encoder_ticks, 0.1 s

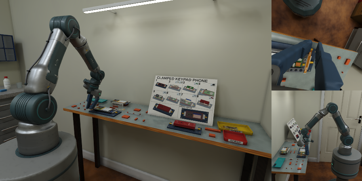R joints -8 26 114 20 50 -7, 472 123 46, -17 24 -96, 0 97 24, 15. Torso joints 29. Base. Camera -332 -635 405, 88 42 -22, 43 -90 1
1963,2341,3342,2272,2618,1963,15,29,0,0,2048

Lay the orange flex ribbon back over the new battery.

1966,2348,3343,2285,2618,1950,15,29,0,0,2048
